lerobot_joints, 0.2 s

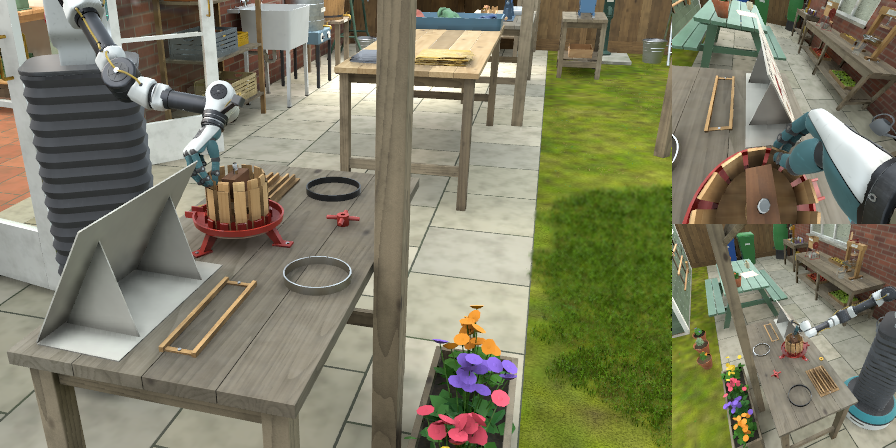R joints 21 44 52 -1 -91 137, 314 -735 943, 17 -34 -92, -88 -47 1, 3, tips 15 38 125, 24 55 126, 7 56 126, -10 43 57, -22 42 52. Torso joints 461. Base. Camera 246 -2340 1509, 21 89 -40, 97 -24 -1
{"j1.pos": 20.6, "j2.pos": 44.3, "j3.pos": 51.9, "j4.pos": -1.1, "j5.pos": -90.6, "j6.pos": 136.6, "grip.pos": 3, "thumb_x.pos": 15.4, "thumb_y.pos": 37.9, "thumb_z.pos": 124.9, "index_x.pos": 24.3, "index_y.pos": 55.1, "index_z.pos": 126.1, "middle_x.pos": 6.7, "middle_y.pos": 55.7, "middle_z.pos": 125.7, "ring_x.pos": -9.6, "ring_y.pos": 42.7, "ring_z.pos": 57.1, "little_x.pos": -21.8, "little_y.pos": 41.7, "little_z.pos": 51.9, "t1.pos": 460.9, "forward.pos": 0.0, "left.pos": 0.0, "turn_left.pos": 0.0}

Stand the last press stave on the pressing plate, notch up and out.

{"j1.pos": 20.2, "j2.pos": 44.6, "j3.pos": 52.3, "j4.pos": -0.7, "j5.pos": -90.7, "j6.pos": 136.6, "grip.pos": 6, "thumb_x.pos": 15.4, "thumb_y.pos": 34.9, "thumb_z.pos": 124.9, "index_x.pos": 24.4, "index_y.pos": 58.2, "index_z.pos": 126.1, "middle_x.pos": 6.6, "middle_y.pos": 58.6, "middle_z.pos": 125.6, "ring_x.pos": -9.7, "ring_y.pos": 42.9, "ring_z.pos": 57.0, "little_x.pos": -21.5, "little_y.pos": 41.8, "little_z.pos": 51.8, "t1.pos": 460.9, "forward.pos": 0.0, "left.pos": 0.1, "turn_left.pos": 0.0}
